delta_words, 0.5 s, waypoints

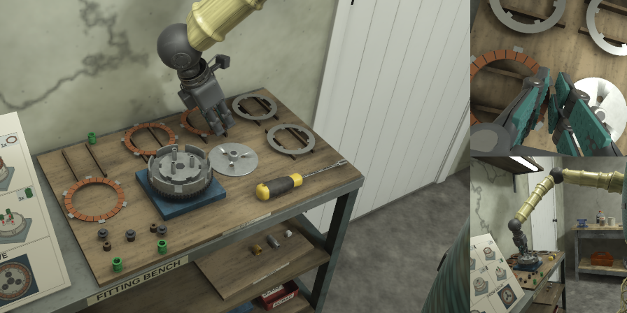R 11 691 923, 37 90 21, 49 0 -87, 11. Base. Camera 747, 4 65 76, 100 -6 0

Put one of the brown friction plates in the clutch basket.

R left 26 up 81 near 128 tipnear 5 ccw 1 tipright 3 close 3 B500500500
